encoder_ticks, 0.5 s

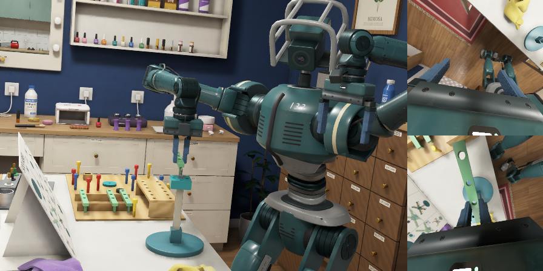R joints 106 42 -95 117 -77 90 17, 383 -136 248, 1 0 -100, -85 53 -1, 17. L joints 13 128 13 114 -45 96 -153, 297 349 418, 0 0 -100, 0 -100 0, 110. Torso joints 411. Base. Camera 1362 1087 603, -65 -74 -17, -76 64 10
3256,2525,969,3383,1172,3068,2237,17,2194,3506,2192,3348,1540,3139,304,110,411,0,0,2048

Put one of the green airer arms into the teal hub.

3241,2526,960,3388,1153,3056,2237,0,2194,3506,2192,3348,1540,3139,304,110,411,0,0,2048
